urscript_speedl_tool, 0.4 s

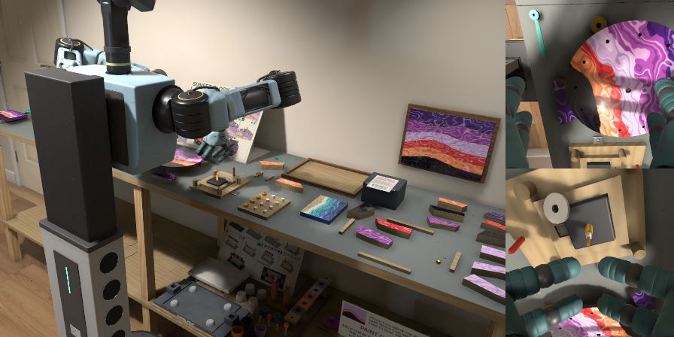R -117 559 1421, -11 99 13, -76 1 -65, 12, tips 19 -14 109, 19 14 109, -19 14 109, -19 -14 109. L -329 518 1541, 0 100 0, 59 0 81, 112, tips 19 66 131, 19 -66 131, -19 -66 131, -19 66 131. Base. Camera 649, 1 38 93, 100 -4 0

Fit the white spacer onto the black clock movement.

speedl(in_tool([0.013, -0.009, 0.008, -0.09, -0.10, -0.31]), a=5) # right
rq_move(193) # right
set_thumb([0.000, -0.020, 0.000]) # right
set_index([0.000, 0.019, 0.000]) # right
set_middle([0.000, 0.019, 0.000]) # right
set_ring([0.000, -0.019, 0.000]) # right
speedl(in_tool([-0.001, 0.000, 0.000, 0.00, 0.00, 0.00]), a=5) # left
rq_move(0) # left
set_thumb([0.000, 0.000, 0.000]) # left
set_index([0.000, 0.000, 0.000]) # left
set_middle([0.000, 0.000, 0.000]) # left
set_ring([0.000, 0.000, 0.000]) # left
set_base([0.000, 0.000, 0.000])
